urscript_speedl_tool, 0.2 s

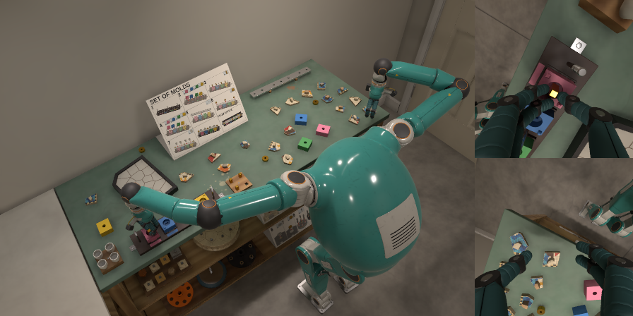R 523 1245 1303, 1 100 0, -42 0 -91, 67, tips 0 -43 145, 12 42 147, -12 42 147. L -435 1296 755, 2 100 -3, -88 3 48, 8, tips 0 14 145, 12 -15 148, -12 -7 144. Base. Camera 1354, -6 76 64, 100 7 0

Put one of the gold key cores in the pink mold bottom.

speedl(in_tool([0.000, 0.000, 0.000, 0.00, 0.00, 0.00]), a=5) # right
rq_move(117) # right
set_thumb([0.000, 0.000, 0.000]) # right
set_index([0.000, 0.000, 0.000]) # right
set_middle([0.000, 0.000, 0.000]) # right
speedl(in_tool([0.000, 0.000, 0.000, 0.00, 0.00, 0.00]), a=5) # left
rq_move(212) # left
set_thumb([0.000, 0.014, 0.000]) # left
set_index([0.000, -0.006, -0.003]) # left
set_middle([0.000, -0.023, 0.007]) # left
set_base([0.000, 0.000, 0.00])
